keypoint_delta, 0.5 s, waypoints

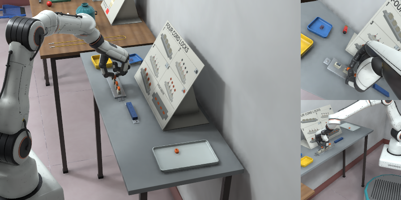R -139 1037 1766, -2 100 -5, 96 3 28, 0, tips 24 54 154, 26 78 157, 9 63 94, -14 60 84, -31 58 76. Base. Camera 1077, 1 55 84, 100 -1 0

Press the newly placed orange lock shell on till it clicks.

R482503494536502511536495511t500503499i501497498m500500500r500499500l500499501
